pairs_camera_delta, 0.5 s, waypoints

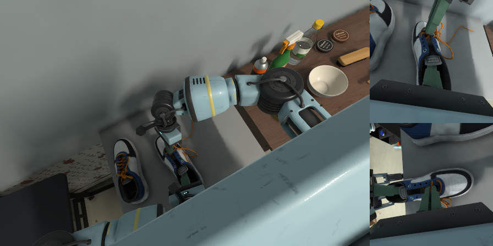R -58 99 660, 2 73 69, -56 -56 61, 3. L -2 190 632, -12 -38 92, 94 -34 -2, 0. Base. Camera 744, -11 -33 -94

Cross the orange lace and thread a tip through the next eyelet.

R: position x=-6 y=-4 z=+4 rotation rx=+0.0 ry=+0.0 rz=-0.1 grip=+3 | L: position x=+0 y=+0 z=+0 grip=+1 | base forward=+0 left=+0 turn_left=+0.0
